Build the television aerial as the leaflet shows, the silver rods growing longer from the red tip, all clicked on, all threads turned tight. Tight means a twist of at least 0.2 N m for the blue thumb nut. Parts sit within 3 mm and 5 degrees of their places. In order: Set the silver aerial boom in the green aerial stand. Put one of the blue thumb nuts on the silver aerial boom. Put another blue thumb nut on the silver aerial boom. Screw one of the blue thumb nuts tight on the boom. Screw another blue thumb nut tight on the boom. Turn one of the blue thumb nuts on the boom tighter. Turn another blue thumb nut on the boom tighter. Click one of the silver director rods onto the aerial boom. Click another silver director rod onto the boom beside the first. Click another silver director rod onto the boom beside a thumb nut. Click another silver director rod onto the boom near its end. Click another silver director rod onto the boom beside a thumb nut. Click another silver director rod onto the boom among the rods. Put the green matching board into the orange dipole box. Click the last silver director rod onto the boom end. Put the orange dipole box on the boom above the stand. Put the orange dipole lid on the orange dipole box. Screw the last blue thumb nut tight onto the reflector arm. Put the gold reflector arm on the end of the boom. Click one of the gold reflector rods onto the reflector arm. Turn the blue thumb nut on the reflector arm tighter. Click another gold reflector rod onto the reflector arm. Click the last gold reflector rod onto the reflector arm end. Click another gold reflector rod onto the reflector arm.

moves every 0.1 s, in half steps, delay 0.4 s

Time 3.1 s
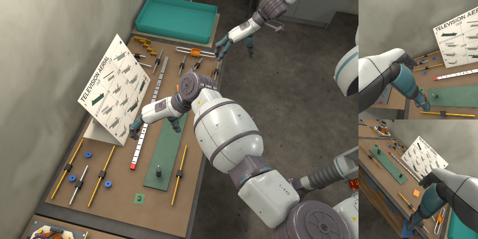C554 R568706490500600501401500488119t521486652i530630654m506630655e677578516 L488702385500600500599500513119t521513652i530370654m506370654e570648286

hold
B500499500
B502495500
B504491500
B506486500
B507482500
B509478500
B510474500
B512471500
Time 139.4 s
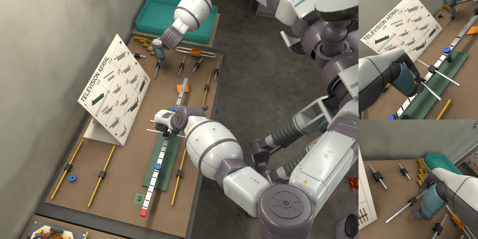C554 R484764544500600500465500594039t521517653i521598655m508554593e569667593 L496750415500600500578500438014t521465653i523418654m509444578e566661300

L501498502
R499500498
L503498501
hold
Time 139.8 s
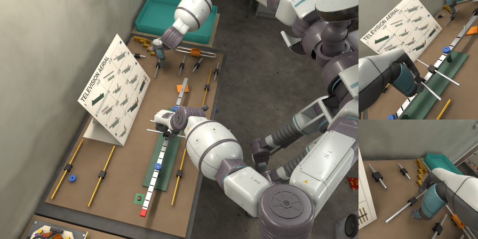C554 R485764544500600500465500594039t521517653i521598655m508554593e569667592 L496750415500600500579500438014t521465653i523418654m509444578e566661300

hold
R498502501500502500500 L500502500
R495516503500504500500t500504500i500496500 L502508499500506500500
R491530505500506500500t500505500i500495500 L503514498500510500500
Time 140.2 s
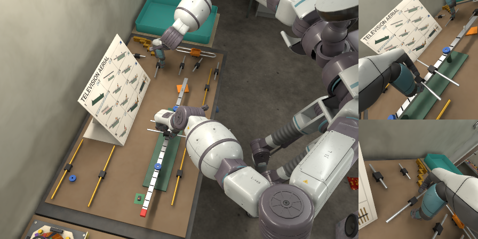C554 R485764544500600500465500594039t521517653i521598655m508554593e569667592 L497749415500600500579500438014t521465653i523418654m509444578e566661300

R493532504i500495500 L502514496500508500500
R498526501500502500500t500504500i500495500 L499512498
R500516500500506500500t500503500i500495500 L500510500e498500501
R502510499500512500500t501503500i501495500 L501512502e497498502
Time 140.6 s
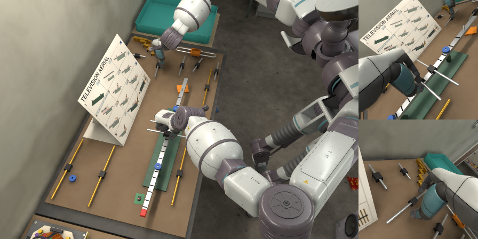C554 R484767544500600500467500594036t521519653i521596655m508554593e567668591 L497751415500600500577500436014t521465653i523418654m509444578e566661300

R499504498500520500500t501503500i501495500e480498486 L500516500e498506501
R500502500500524500500t500504500i500495500 L500520500
R499500498500526500500t500504500i500495500 L500526500
R500502500502526499500t500504500i501495500 L502532499t505460483i507538484
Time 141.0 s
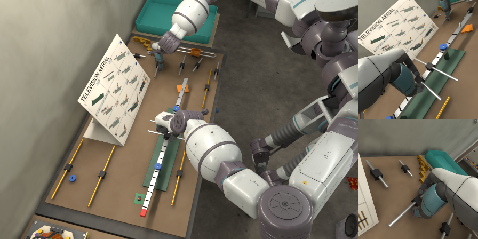C554 R483772544500600500471500596028t521524653i522591655m508554593e565670590 L497753415500600500575500434014t522465653i523418654m509444578e566662300

R496502500502516499500t500504500i501495500
Rt500504500i501495500 L500530500
Rt500499500i500499500
R496502500499500498500t501514497i502485496m500500498
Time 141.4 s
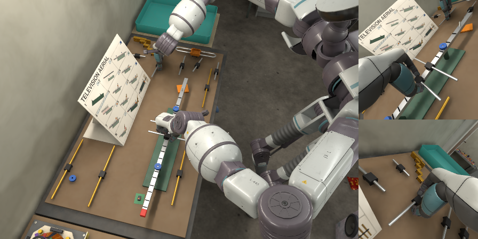C554 R484772544500600500489500599021t522528653i523585655m508554593e561671587 L497754415499600500575501434014t521465653i523418654m509444578e566663300

Rt503530491i505471489m500499496
R496502500500500500500t505542484i507461482
Ri506463483m500500496
Rt506541485i506462483m500500496
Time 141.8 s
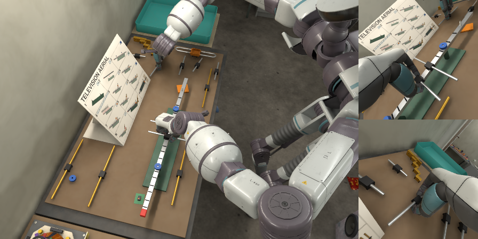C554 R484772544500600500494500600019t521529653i523582655m508554593e560671586 L497754415499600500576501435014t521465652i523418654m509444578e566663300

Rm500500496
Rm500500496
R494502501
R494504501t507541484m500500496
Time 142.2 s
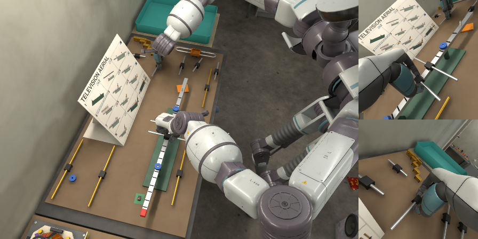C554 R484772544500600500494500600014t520532652i524579654m508554588e561671586 L497754415499600500576501435014t521465652i523418654m509444578e566663300

R494504501
Rm500501497
R496502500
hold
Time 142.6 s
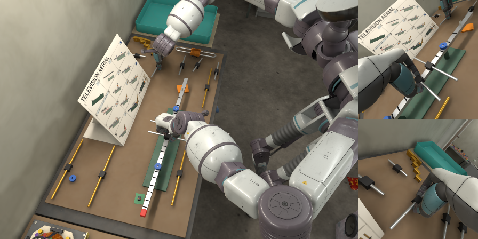C554 R483772544500600500494500600014t520532653i523579654m509554583e561671586 L497754415499600500576501435014t521465652i523418654m509444578e566663300

R496492500m500501499 L500522500t502479494i503520494
R496474500 L500508500t500499500i500501500
R499452494500494500500 L500502500t500501500i500499500
R507436484500482500500e519470517 L500502500
